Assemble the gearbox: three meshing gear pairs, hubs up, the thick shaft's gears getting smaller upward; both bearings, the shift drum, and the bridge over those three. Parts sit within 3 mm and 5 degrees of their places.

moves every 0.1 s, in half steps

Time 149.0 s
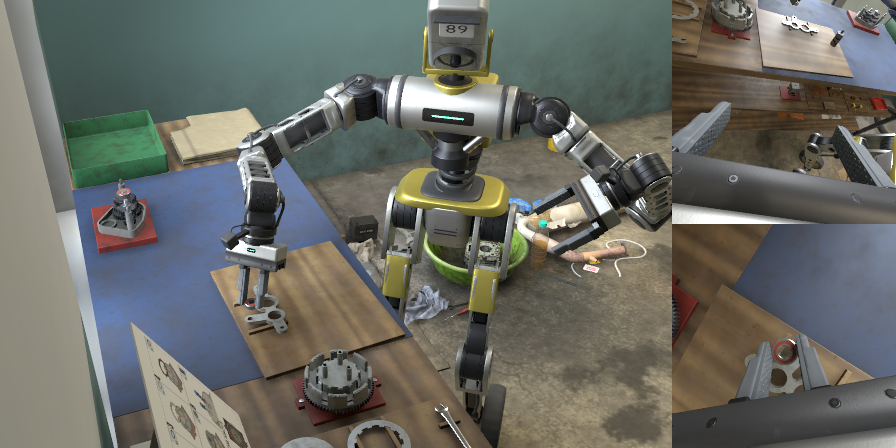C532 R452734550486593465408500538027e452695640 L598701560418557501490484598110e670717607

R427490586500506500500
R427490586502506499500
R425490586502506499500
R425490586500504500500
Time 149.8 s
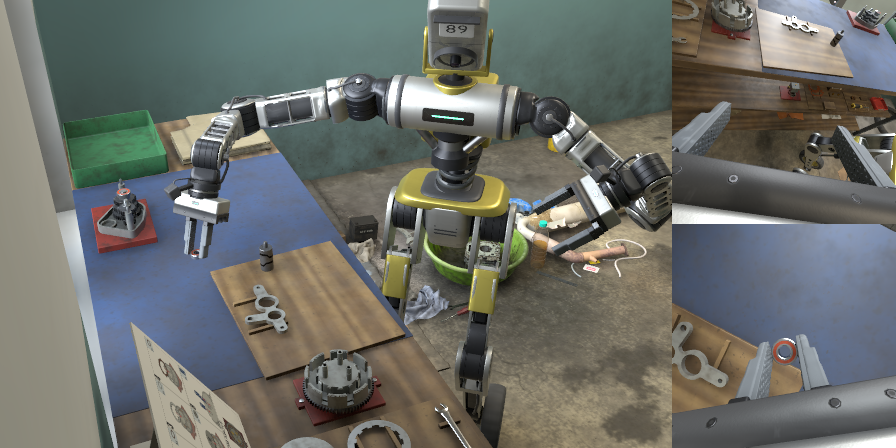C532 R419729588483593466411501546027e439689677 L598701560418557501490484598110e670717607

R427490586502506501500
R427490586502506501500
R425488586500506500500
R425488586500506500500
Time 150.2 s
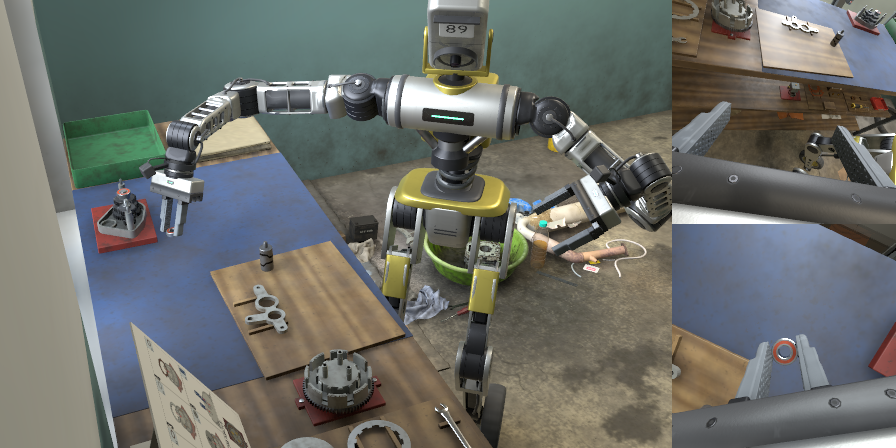C532 R403726606482593468413500550027e440682691 L598701560418557501490484598110e670717607

R427488586500506500500
R427488586500506500500
R427488586500506500500
R427492586502506501500
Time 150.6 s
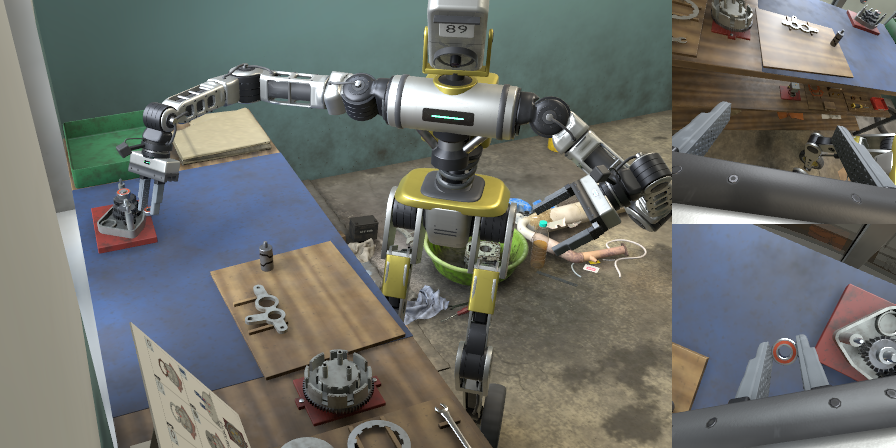C532 R387724625480593468416501554027e441677700 L598701560418557501490484598110e670717607

R428494584502506501500
R429498580500506500500
R437504574
R455514552499504502500
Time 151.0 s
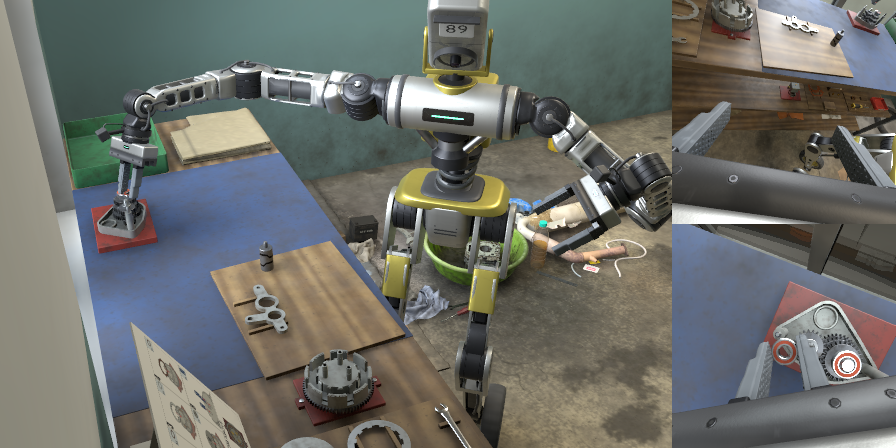C532 R372723643479593469418501557027e442676701 L598701560418557501490484598110e670717607

R476518529
R491512512
hold
hold
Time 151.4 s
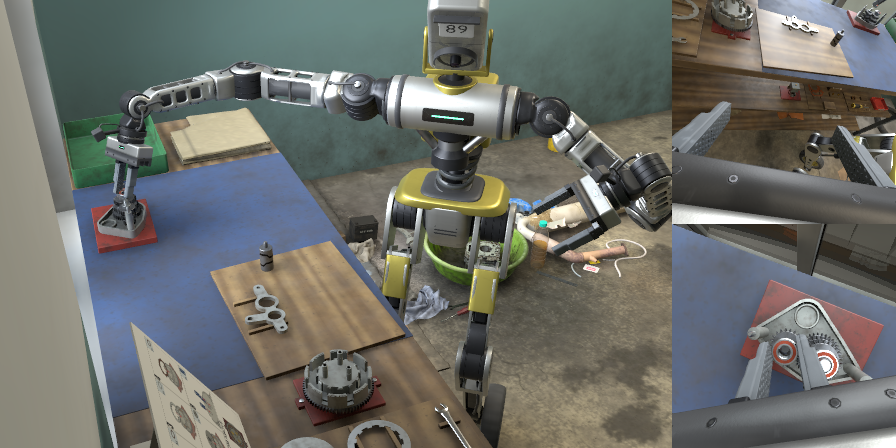C532 R368726647478593469419500558027e442676701 L598701560418557501490484598110e670717607

hold
R501508498
R501516498
R501518498
R500518500
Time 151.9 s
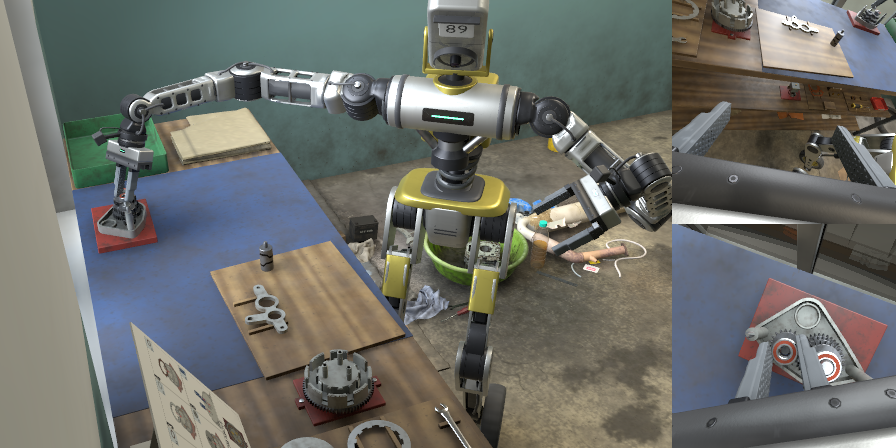C532 R368729646478593469419500558027e442676701 L598701560418557501490484598110e670717607

R500518500
R500516500
R500510500
hold
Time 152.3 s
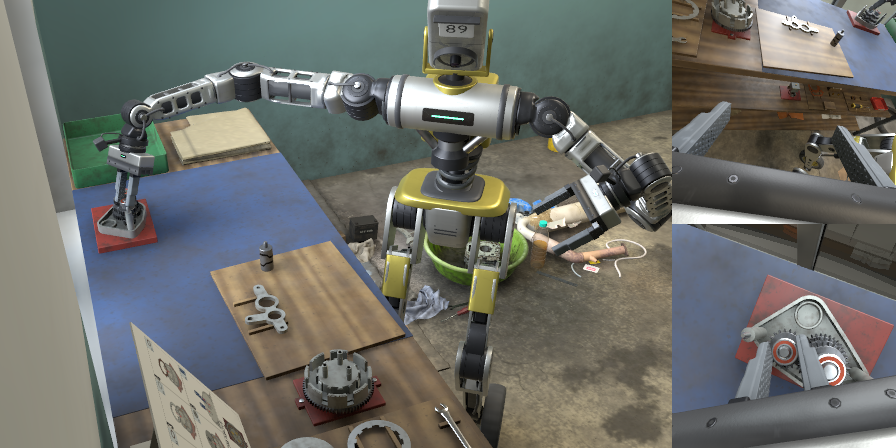C532 R368732646478593469419500558027e442676701 L598701560418557501490484598110e670717607

hold
R500502500
R500502500501500498510
R500502500501500498508
hold
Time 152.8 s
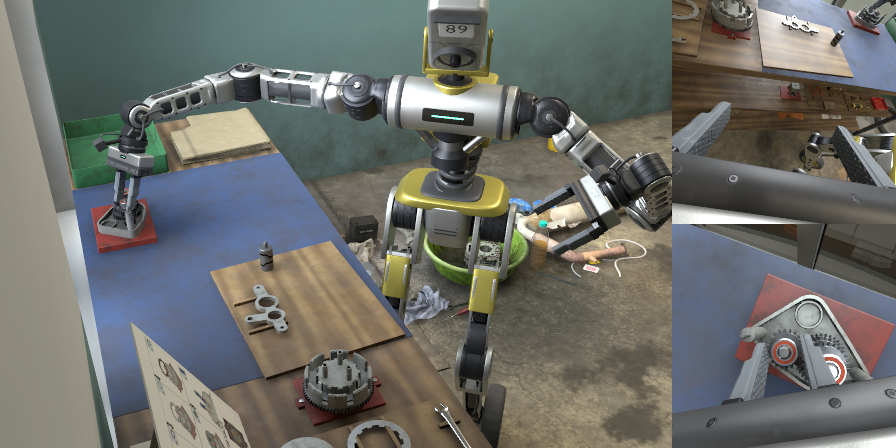C532 R368732646479593469419501558035e442677700 L598701560418557501490484598110e670717607

hold
hold
hold
R500484500
R504468499500500500513
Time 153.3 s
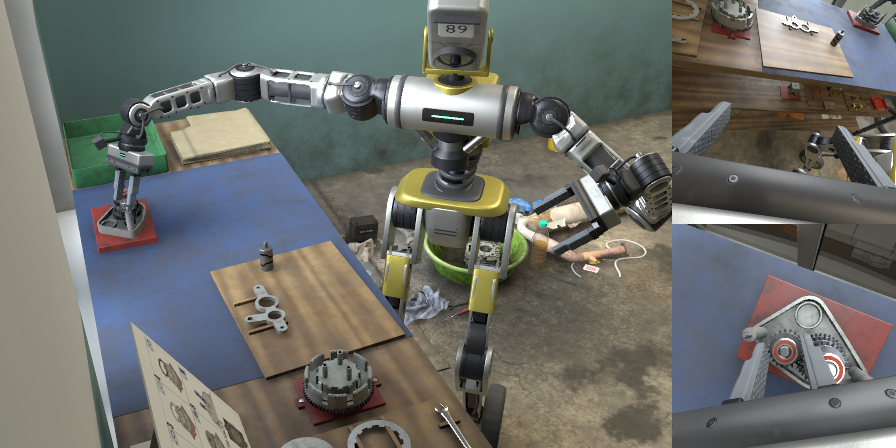C532 R368730646479593469419501558035e442677700 L598701560418557501490484598110e670717607

R524460488500502500500
R548464476500504500500
R571472465499504502500e514476539
R586486459500506500500e515480535
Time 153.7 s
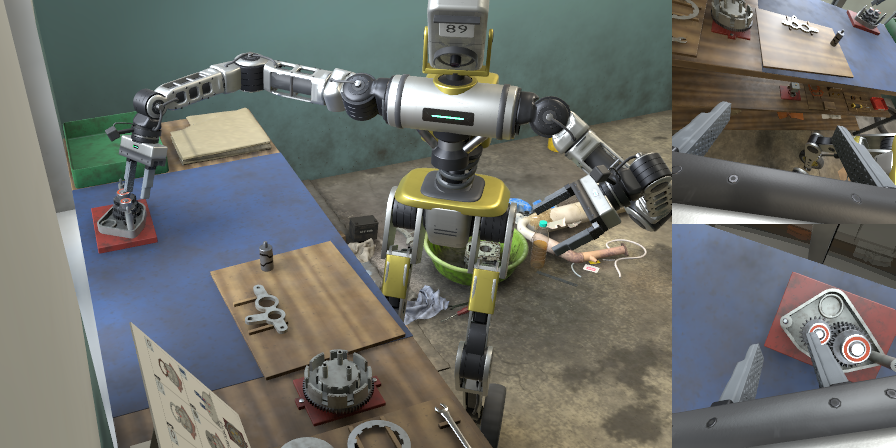C532 R381723640477593470420500560048e444672707 L598701560418557501490484598110e670717607

R591496454500506500500
R593502454501506498500
R593502454499506498500
R593504454498506499500
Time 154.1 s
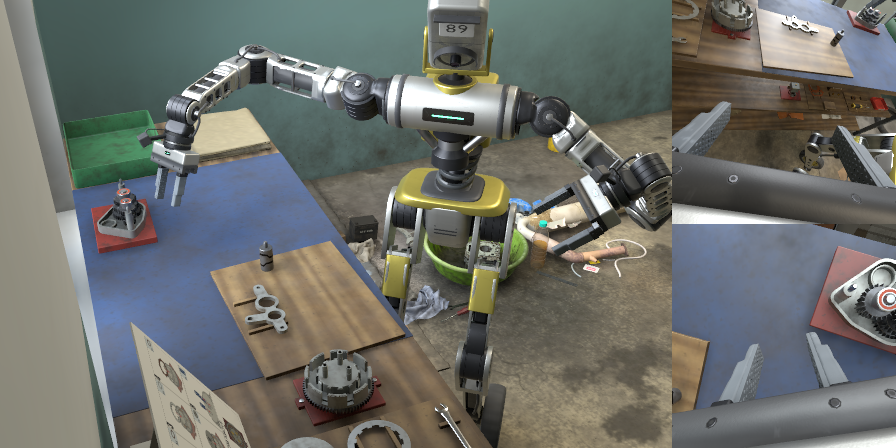C532 R401723631476593471423500564048e446669711 L598701560418557501490484598110e670717607

R592504452500506500500
R592504452501506498500
R591504454501504498500
R593504454500504500500
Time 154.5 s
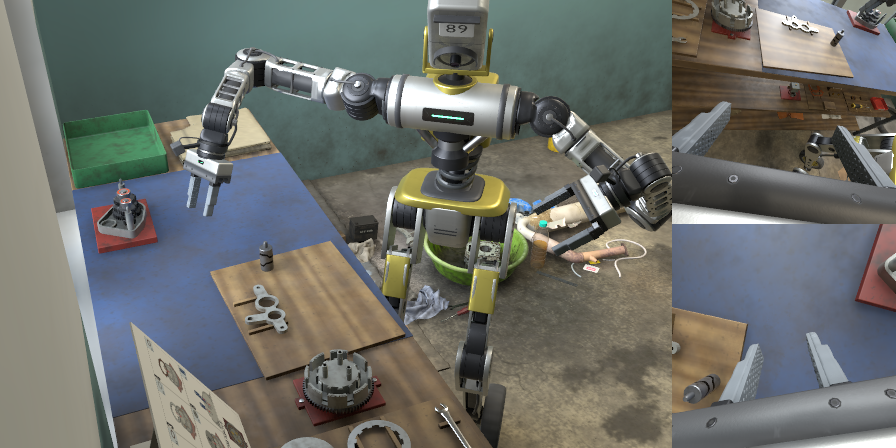C532 R421724621475593472426500567048e445670708 L598701560418557501490484598110e670717607

R593504454500506500500
R591504454501506498500
R591506454501506498500
R591508454500506500500
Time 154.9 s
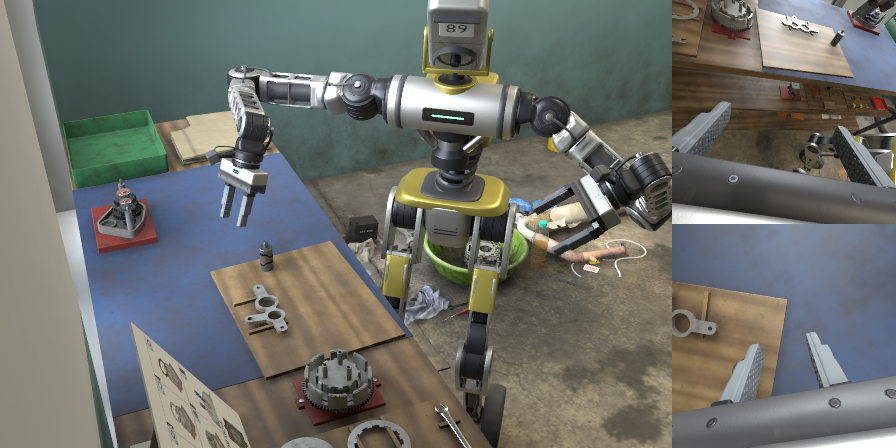C532 R441725611474593473429500570048e441678698 L598701560418557501490484598110e670717607

R586512457500506500500
R576514462
R553516473500504500500
R529516485
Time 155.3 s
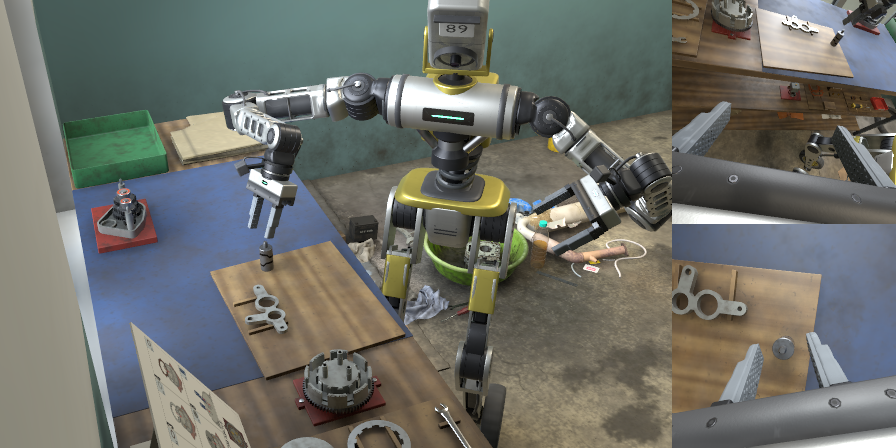C532 R455728604472593474432500573048e439689683 L598701560418557501490484598110e670717607

R512510495
hold
R500502500
hold
hold
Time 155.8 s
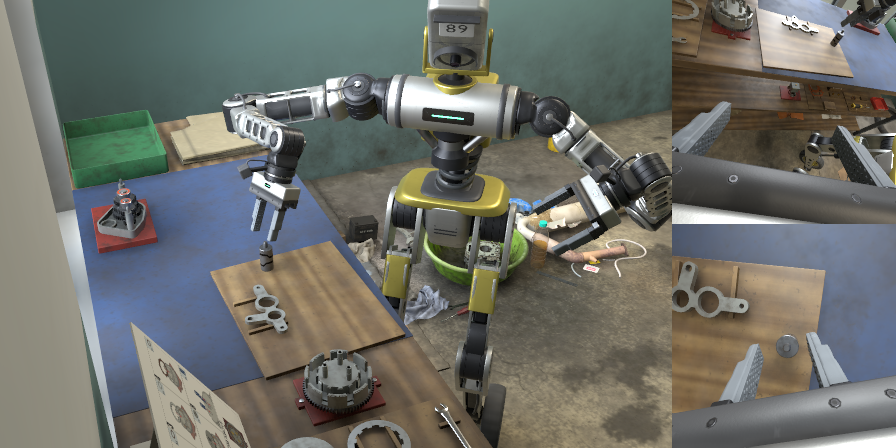C532 R456729603472593474432500573048e439690681 L598701560418557501490484598110e670717607

hold
R500508500
R498518499
R498536499
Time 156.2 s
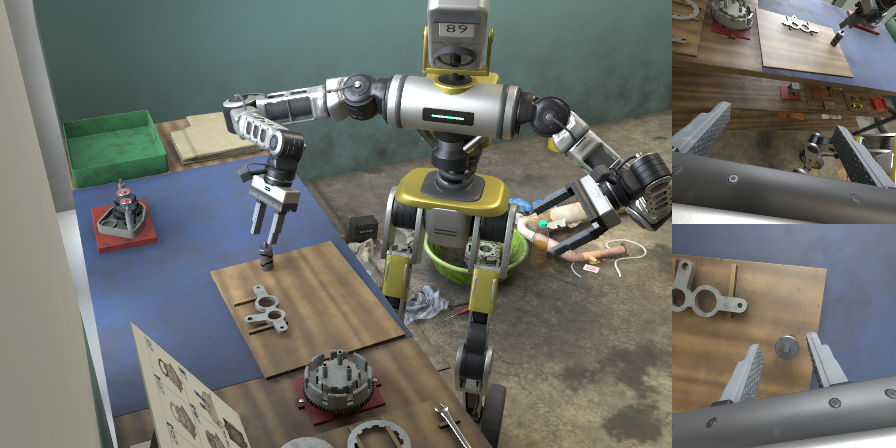C532 R456732603472593474431500573048e439690681 L598701560418557501490484598110e670717607

R499548502e500500508
R500548500
R500538500498500499500
R502530501
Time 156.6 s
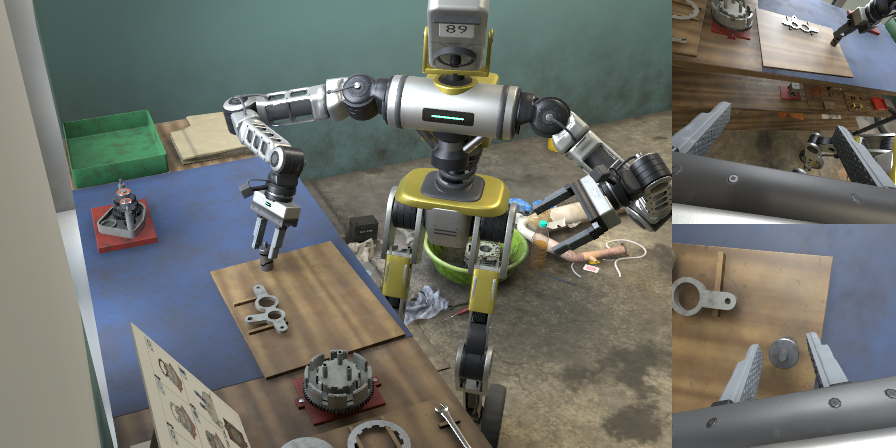C532 R456741603473593474432500573048e440691683 L598701560418557501490484598110e670717607

R500518500
R500510500
hold
hold
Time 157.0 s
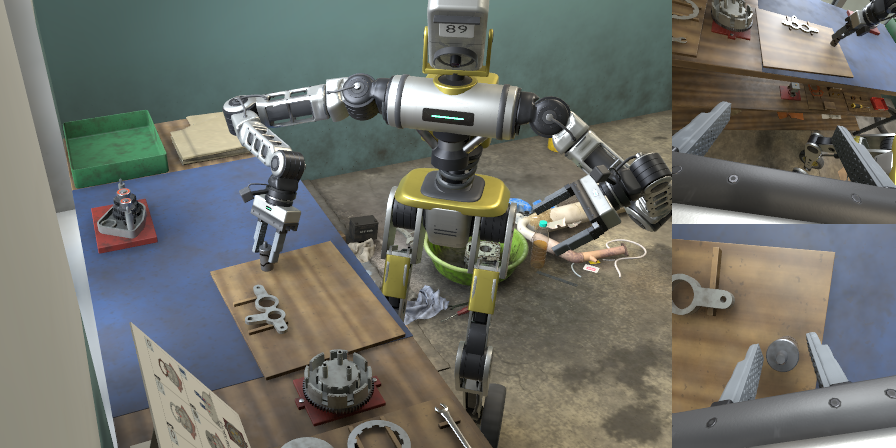C532 R456743603473593474432500573048e440692683 L598701560418557501490484598110e670717607

R500498500500500500460
R500498500500500500460
R500500500500500500463
hold
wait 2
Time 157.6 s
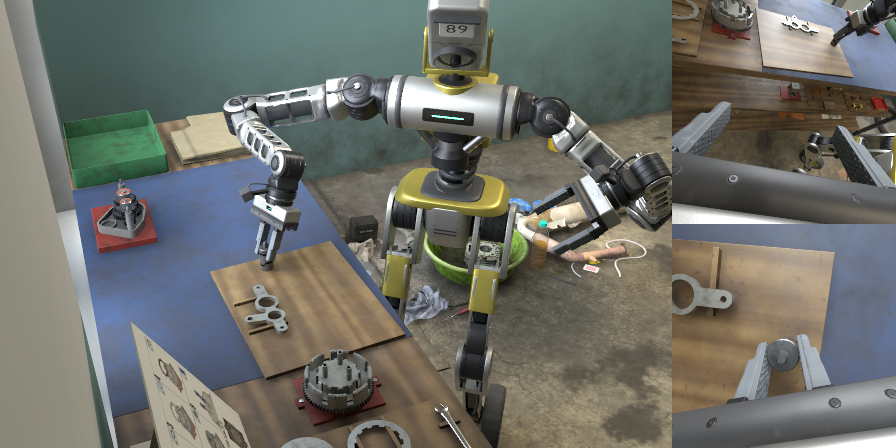C532 R456743604473593474432500573029e440692683 L598701560418557501490484598110e670717607

R498482499
R493460502500504500500
R467440514500508500500
R441432526500510500500
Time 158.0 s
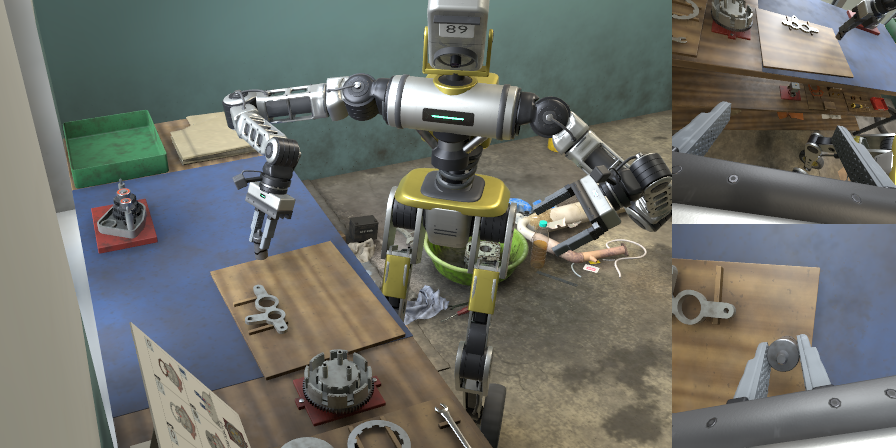C532 R451734605472593475434500575029e439689685 L598701560418557501490484598110e670717607

R418438534500510500500
R407454539500512500500
R402466540499512502500
R400474542499512502500
